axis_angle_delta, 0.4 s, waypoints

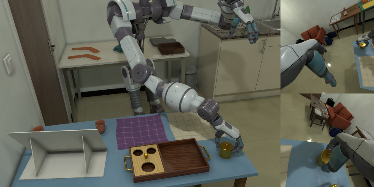R 925 -172 57, -1 0 -100, 86 50 -1, 59, tips 21 14 153, 30 94 155, 6 93 155. L 688 190 507, 0 0 -100, -100 0 0, 119, tips 22 14 152, 30 -130 154, 6 -130 154. Base. Camera 1432 -1080 944, -70 51 -50, 60 80 -4

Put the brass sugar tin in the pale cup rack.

right position: -0.4 -1.2 4.3; rotation: 0.03 -0.49 -0.87 0.3; gripper: 4.5; thumb: 0.1 1.6 -0.1; index: 0.0 -1.0 -0.1; middle: 0.0 -0.6 -0.1
left position: 0.0 0.0 0.0; rotation: -0.67 0.10 0.73 0.1
base: 0.0 0.0 0.0
